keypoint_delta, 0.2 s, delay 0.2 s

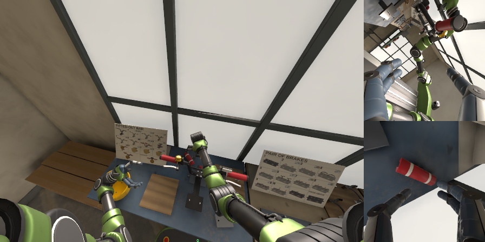R 79 841 507, -35 90 26, -83 -42 36, 53, tips 0 -35 145, 12 34 147, -12 34 147. L -231 671 276, 98 -15 -13, 0 -64 77, 90, tips 0 54 146, 12 -53 147, -12 -53 147. Base. Camera 1703, 0 69 72, 100 0 0

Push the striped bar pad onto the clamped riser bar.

R491503539521504475499520386t500501500i500500500m500501500 L500500500500497503500503496t500500500i500500500m500500500
